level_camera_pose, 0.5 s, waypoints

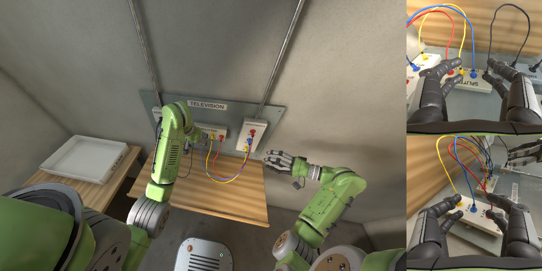R 307 547 336, -76 35 55, -41 -91 1, 45, tips 18 -31 147, 18 31 146, -18 31 147, -18 -31 146. L -32 501 404, 19 92 33, -97 13 20, 45, tips 19 30 146, 18 -30 146, -18 -30 146, -18 31 147. Base. Head 9 48. Camera 829, 0 75 67, 100 0 0
R577637334424535555459409501045t500500500i500500500m500500500r500500500 L492625351519592533403513520045t500500500i500500500m500500500r500500500 B500500500 E500500

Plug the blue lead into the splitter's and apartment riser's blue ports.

Ri500499500m500499500 L492625350519592533403513520045t500499500m500501500r500499500 E501499
